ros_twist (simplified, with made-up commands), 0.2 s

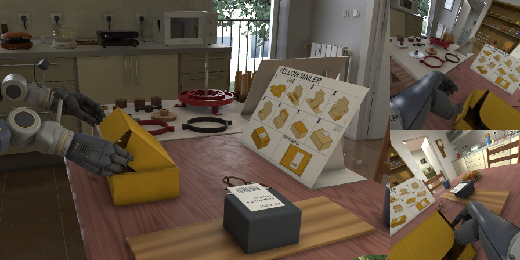R 560 -125 871, 77 40 -50, 46 -89 0, 0, tips 15 36 124, 16 55 125, 7 44 67, -10 42 60, -21 40 54. L 542 164 893, 63 -58 -52, -68 -73 0, 31, tips 15 -24 124, 21 -70 125, 4 -70 125, -12 -70 122, -28 -72 109. Base. Camera 350 -1020 1219, 38 88 -30, 92 -39 1

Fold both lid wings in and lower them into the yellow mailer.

right_twist: {linear: {x: 0.000, y: 0.002, z: 0.000}, angular: {x: 0.00, y: 0.00, z: 0.00}}
right_gripper: {position: 0.000}
right_thumb: {thumb_x: 0.000, thumb_y: 0.000, thumb_z: 0.000}
right_index: {index_x: 0.000, index_y: 0.000, index_z: 0.000}
right_middle: {middle_x: 0.000, middle_y: 0.000, middle_z: 0.000}
right_ring: {ring_x: 0.000, ring_y: 0.000, ring_z: 0.000}
right_little: {little_x: 0.000, little_y: 0.000, little_z: 0.000}
left_twist: {linear: {x: 0.021, y: 0.018, z: 0.067}, angular: {x: 0.29, y: 0.14, z: -0.43}}
left_gripper: {position: 0.038}
left_thumb: {thumb_x: 0.000, thumb_y: 0.008, thumb_z: 0.000}
left_index: {index_x: 0.000, index_y: -0.006, index_z: 0.000}
left_middle: {middle_x: 0.000, middle_y: -0.008, middle_z: 0.000}
left_ring: {ring_x: 0.000, ring_y: -0.014, ring_z: 0.000}
left_little: {little_x: 0.000, little_y: -0.013, little_z: 0.000}
cmd_vel: {linear: {x: 0.000, y: 0.000}, angular: {z: 0.00}}
